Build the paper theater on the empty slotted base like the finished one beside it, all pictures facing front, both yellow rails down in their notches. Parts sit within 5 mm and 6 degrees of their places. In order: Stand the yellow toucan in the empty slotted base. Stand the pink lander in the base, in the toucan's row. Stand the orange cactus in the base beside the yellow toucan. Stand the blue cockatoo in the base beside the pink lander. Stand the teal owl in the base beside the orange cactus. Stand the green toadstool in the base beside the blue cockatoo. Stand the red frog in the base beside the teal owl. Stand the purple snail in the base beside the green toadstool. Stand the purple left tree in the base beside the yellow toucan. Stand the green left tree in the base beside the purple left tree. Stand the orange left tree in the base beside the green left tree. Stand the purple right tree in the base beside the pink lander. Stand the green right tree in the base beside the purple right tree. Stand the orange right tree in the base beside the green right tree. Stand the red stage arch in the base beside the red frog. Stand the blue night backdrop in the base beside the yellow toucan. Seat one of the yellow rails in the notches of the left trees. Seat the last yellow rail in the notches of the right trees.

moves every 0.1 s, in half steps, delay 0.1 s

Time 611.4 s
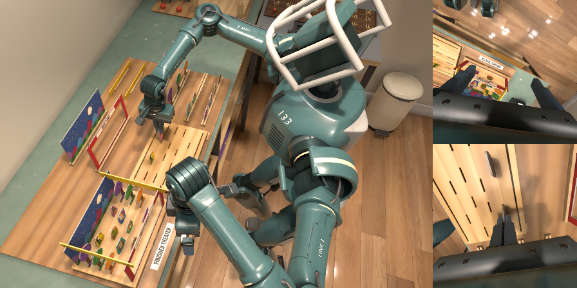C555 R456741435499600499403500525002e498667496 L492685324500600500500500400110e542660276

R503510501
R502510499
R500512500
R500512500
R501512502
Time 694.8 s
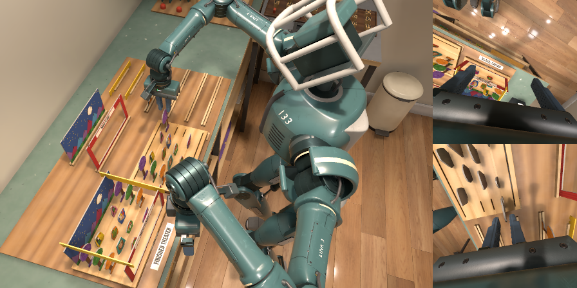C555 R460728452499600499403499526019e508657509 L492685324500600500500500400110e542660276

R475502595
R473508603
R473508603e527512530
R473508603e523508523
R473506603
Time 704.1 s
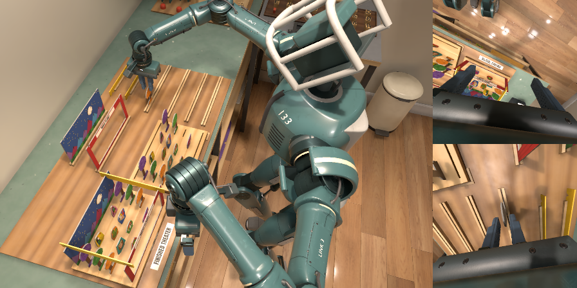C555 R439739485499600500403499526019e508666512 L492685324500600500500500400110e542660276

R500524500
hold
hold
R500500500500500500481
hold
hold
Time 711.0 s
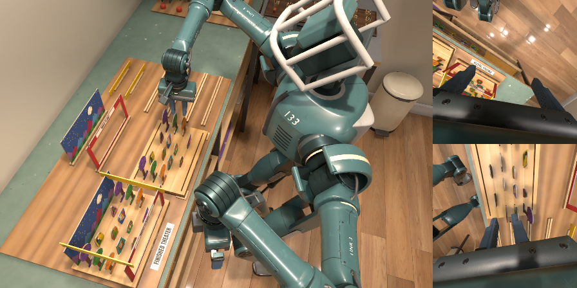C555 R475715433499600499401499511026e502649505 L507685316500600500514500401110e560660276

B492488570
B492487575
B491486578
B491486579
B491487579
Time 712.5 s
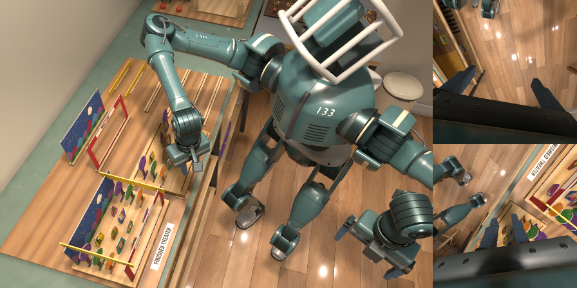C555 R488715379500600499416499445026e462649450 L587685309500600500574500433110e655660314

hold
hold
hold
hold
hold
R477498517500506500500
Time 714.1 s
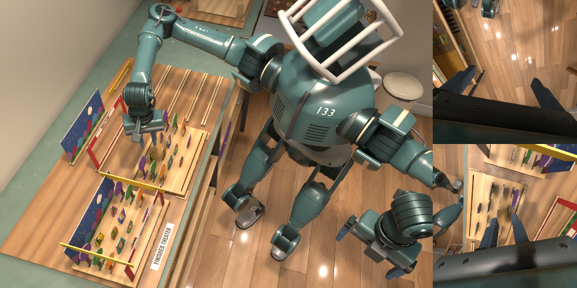C555 R451718405500600499402500482026e462659480 L587685309500600500574500433110e656660314

R417508562502530500500
R417508560502528500500
R417508560501526502500e506508518
R417508560500524502500e505504514
R420508556500522500500e501506504
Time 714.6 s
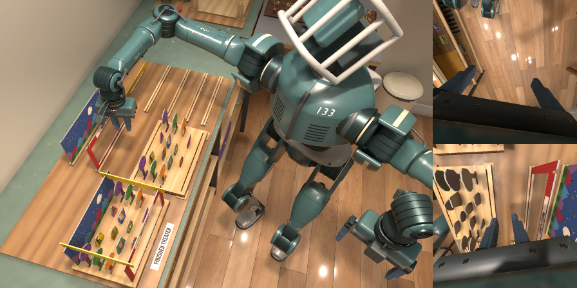C555 R429720422500600500400500509026e464664488 L587685309500600500574500433110e656660314

R432510549502520500500e499504498
R450510537501516502500e497502495
R470506521500510502500
R487504509
R495502503
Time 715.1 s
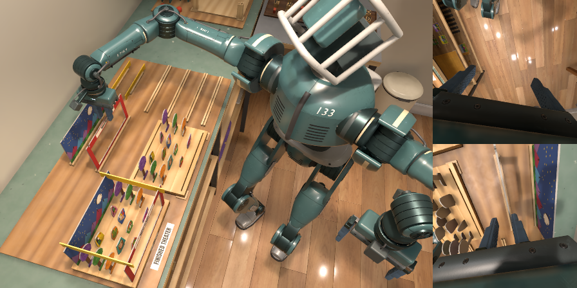C555 R413722433500600500403500525026e464665488 L587685309500600500574500433110e656660314

hold
hold
hold
R500522500
R500544502
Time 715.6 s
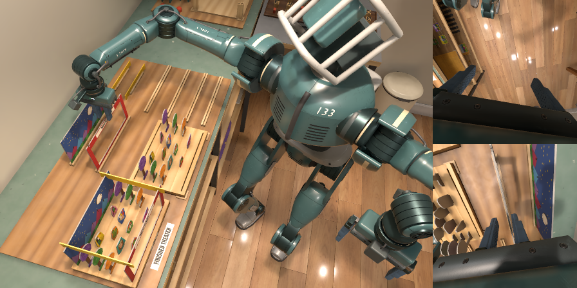C555 R412723434500600500403500525026e464665488 L587685309500600500574500433110e656660314

R500552502
R500544500
R502526500
R502510500
hold
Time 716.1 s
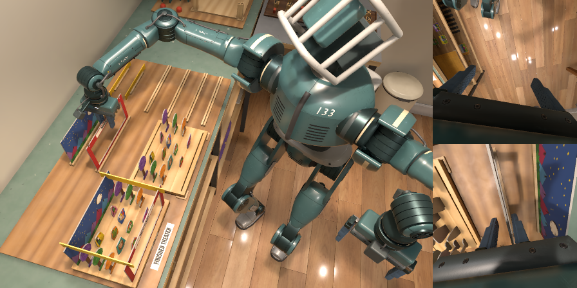C555 R412734434500600500403500525026e463668488 L587685309500600500574500433110e656660314

R500500500500500500474
hold
hold
hold
hold
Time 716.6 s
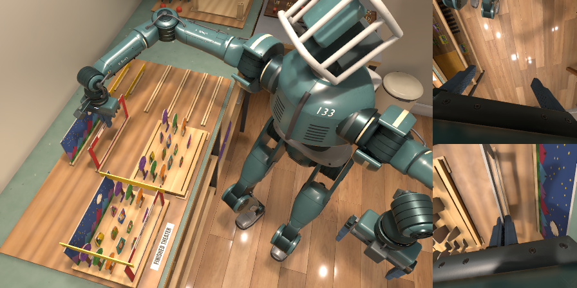C555 R412734434500600500403500525003e464668488 L587685309500600500574500433110e656660314

hold
R500494500
R500472498
R507450498
R529438491
R553438484
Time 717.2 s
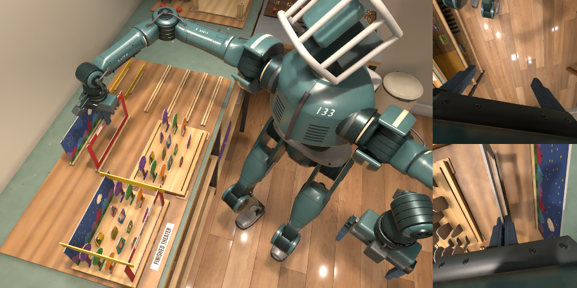C555 R413728434500600500403500525003e464667489 L587685309500600500574500433110e656660314

R573438481
R583440479
R586438476
R587438474
R588438477
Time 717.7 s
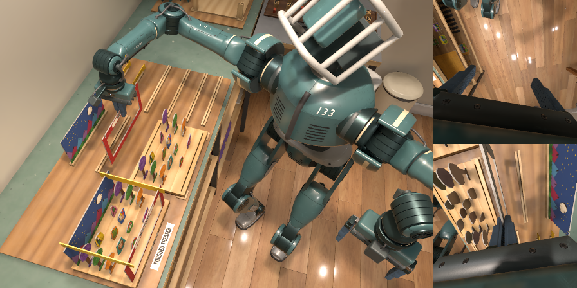C555 R432711429499600500403499525003e467666495 L587685309500600500574500433110e656660314

R588442477
R591458475
R595480474
R597508473
R599530473
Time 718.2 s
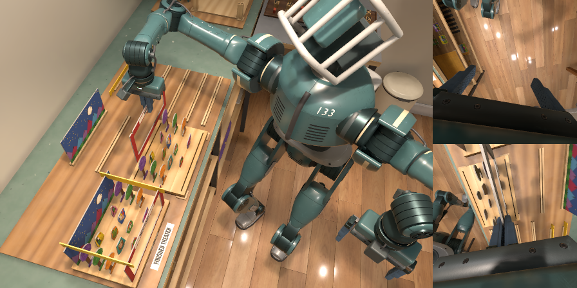C555 R456699422499600500403499525003e467664494 L587685309500600500574500433110e656660314

R595550474e494492484
R586562476e493488480
R578574478
R568580482
R551574486
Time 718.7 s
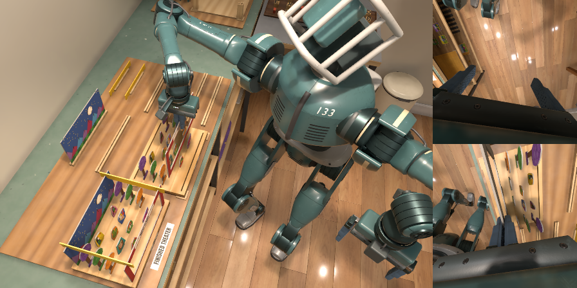C555 R480712416499600500403499525003e465661489 L587685309500600500574500433110e656660314

R535560490
R518538494
R506518500
R500506500
hold
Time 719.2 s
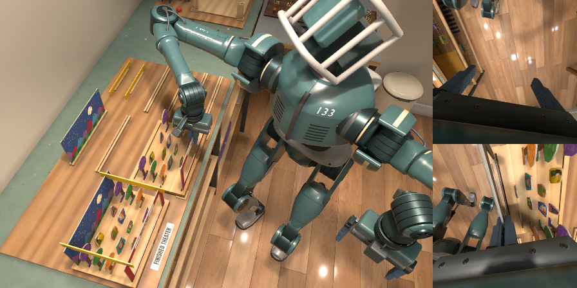C555 R488726414500600500403500525003e463663484 L587685309500600500574500433110e656660314

hold
R500500500
R498502501
R495506503
R493508504
R493508504
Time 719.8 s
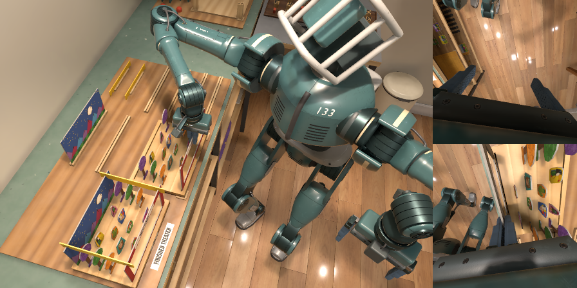C555 R488727414500600500403500525003e463663484 L587685309500600500574500433110e656660314

R497510503
R500512500
R500512500
R500510500
R500510500
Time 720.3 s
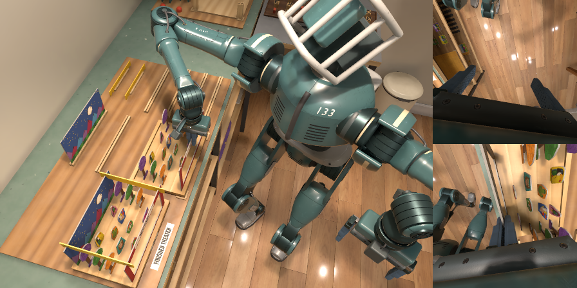C555 R487730415500600500403500525003e463665485 L587685309500600500574500433110e656660314

R500512500
hold
R500504500
hold
hold
R500500500500500500523
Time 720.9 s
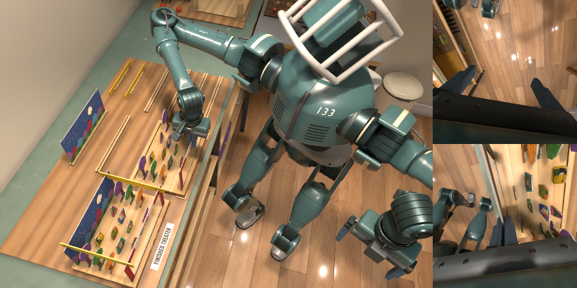C555 R487732415500600500403500525003e462665485 L587685309500600500574500433110e656660314

hold
hold
hold
hold
hold
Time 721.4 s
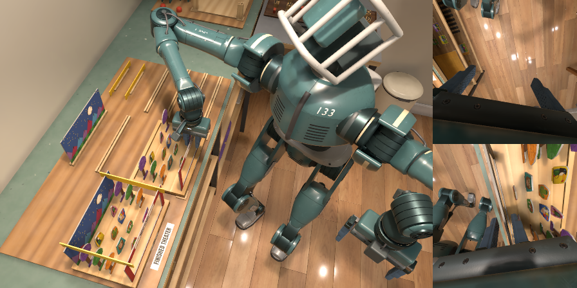C555 R487732415500600500403500525026e462665485 L587685309500600500574500433110e656660314

R500494500
R500470500
R496448501
R480450505
R460464511
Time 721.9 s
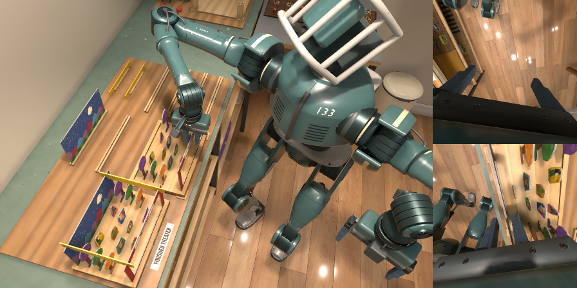C555 R487728415500600500403500525026e463664486 L587685309500600500574500433110e656660314

R434484517e514508534
R412496522
R403500525
R401502527
R399502526
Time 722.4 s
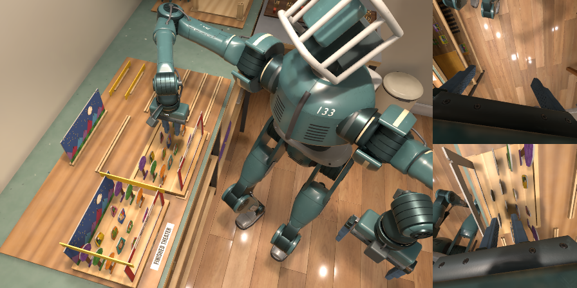C555 R468721419501600500403501525026e467667495 L587685309500600500574500433110e656660314

R399502526
R399500526
R399500526
R399502526
R399502524e492486482
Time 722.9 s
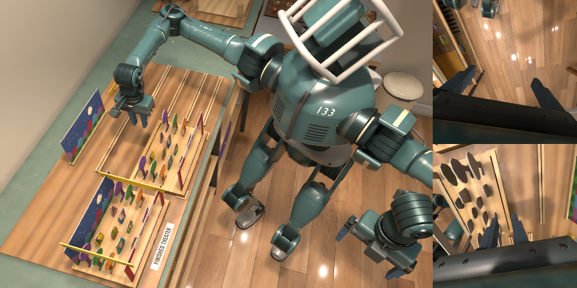C555 R440721427501600500403501525026e468670497 L587685309500600500574500433110e656660314

R399500524
R399498524
R399500524
R399500524
R399500524
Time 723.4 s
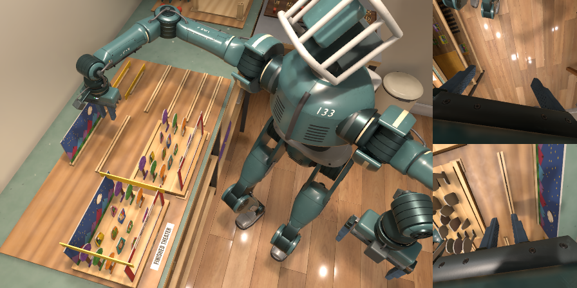C555 R413721434501600500403501525026e464666489 L587685309500600500574500433110e656660314

R404502523
R417504519
R437506513
R464504505
R484504500
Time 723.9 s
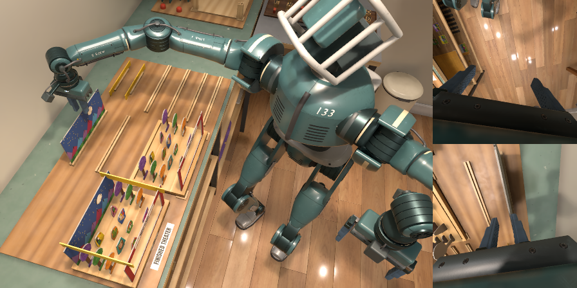C555 R390722440501600500403501525026e459666470 L587685309500600500574500433110e656660314

hold
hold
hold
hold
R500522500
R498544500
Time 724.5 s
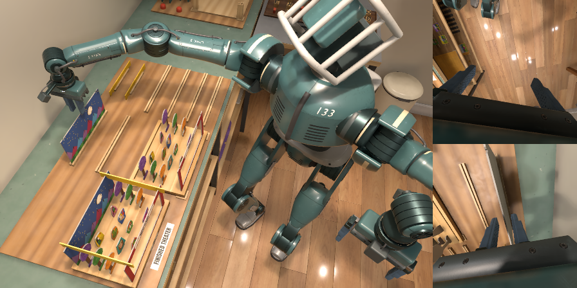C555 R388723440500600500403500525026e458667467 L587685309500600500574500433110e656660314

R498552501
R500546500
R500528500
R500508500
hold
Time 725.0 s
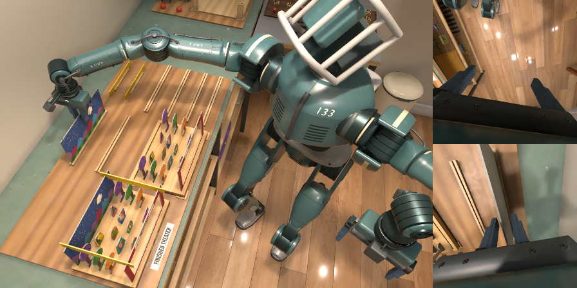C555 R388733440500600500403500525026e458672467 L587685309500600500574500433110e656660314

R500500500500500500474
R500500500
hold
hold
hold
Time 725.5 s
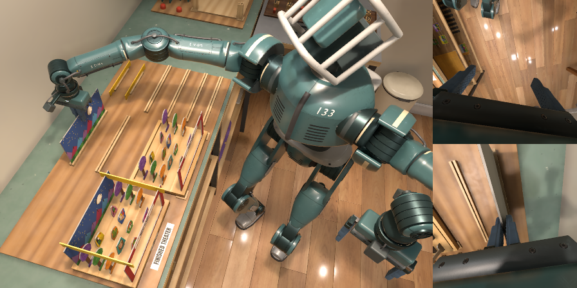C555 R388734440500600500403500525003e458672467 L587685309500600500574500433110e656660314

hold
R500496500
R502476500
R507456498
R529458493
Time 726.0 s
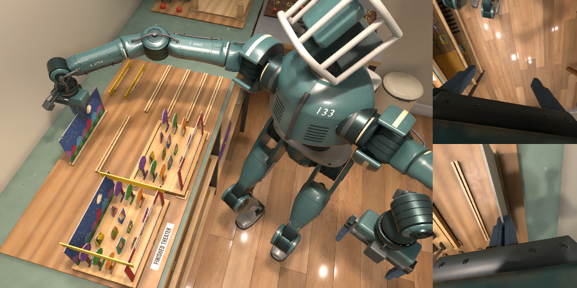C555 R388730440500600500403500525003e458671467 L587685309500600500574500433110e656660314

R553472486e515474564
R577486480
R595494474
R606496473
R608494471
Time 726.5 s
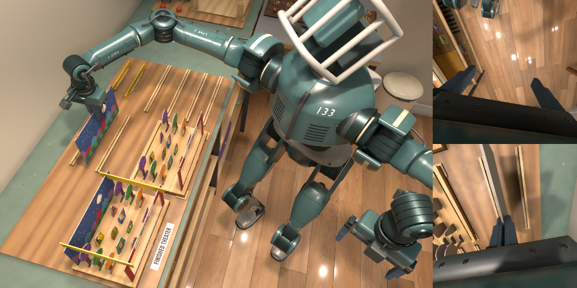C555 R404725436499600500403499525003e462666484 L587685309500600500574500433110e656660314

R610496472
R610496472
R609494469
R604496470
R586504476
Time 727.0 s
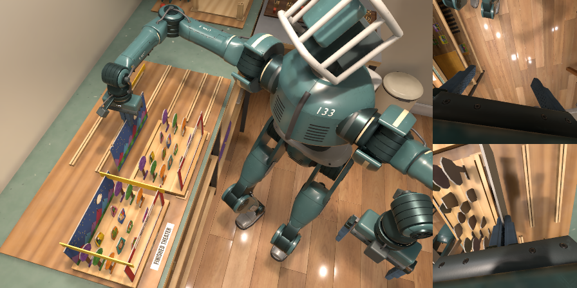C555 R436723428499600500403499525003e467670496 L587685309500600500574500433110e656660314

R564512485
R535514492
R514510495
R502506499
hold
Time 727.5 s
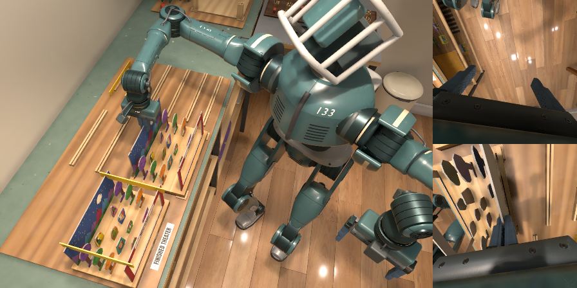C555 R447726424500600500403500525003e468671497 L587685309500600500574500433110e656660314

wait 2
R498500500
R496504501
R493506502
R491508504
R495510503
